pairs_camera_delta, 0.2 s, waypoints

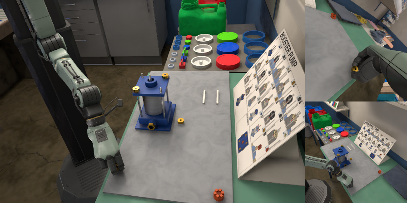R -129 224 910, 12 78 61, 33 55 -77, 15, tips 20 39 148, 31 75 150, 7 73 149, -13 50 71. Base. Camera 1548, -13 -78 -61

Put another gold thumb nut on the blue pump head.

position x=+13 y=-54 z=-16 rotation rx=+0.3 ry=+0.8 rz=+0.3 grip=-14 thumb thumb_x=+3 thumb_y=+22 thumb_z=-8 index index_x=-2 index_y=-12 index_z=-4 middle middle_x=+0 middle_y=-11 middle_z=-4 ring ring_x=+0 ring_y=+1 ring_z=-3 | base forward=+0 left=+0 turn_left=+0.0
